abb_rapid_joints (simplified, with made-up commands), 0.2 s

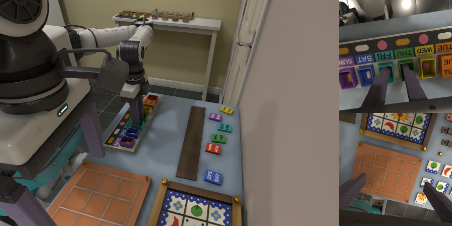R joints 122 52 -83 119 -56 108 -106, 318 -209 224, 0 0 -100, 0 -100 0, 128. L joints 88 53 -83 139 -87 95 80, 294 178 32, 0 0 -100, 11 99 0, 32. Torso joints 245. Base. Camera 474 -357 504, -9 78 -62, 99 14 3
T_ROB_R: MoveAbsJ [122.2,52.4,-82.7,119.2,-55.5,107.6,-106.5], v10, fine, tool0;
T_ROB_R: g_MoveTo 128.0;
T_ROB_L: MoveAbsJ [87.8,52.7,-82.6,138.9,-86.8,94.7,80.1], v10, fine, tool0;
T_ROB_L: g_MoveTo 31.9;
Set_torso [245.4];
Set_base [0.0,0.0,0.0];

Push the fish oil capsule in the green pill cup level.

T_ROB_R: MoveAbsJ [122.2,52.3,-82.7,119.0,-55.5,107.6,-106.5], v10, fine, tool0;
T_ROB_L: MoveAbsJ [87.4,53.7,-82.8,139.1,-87.2,94.5,79.2], v20, fine, tool0;
T_ROB_L: g_MoveTo 32.4;
Set_base [-0.1,0.0,0.0];
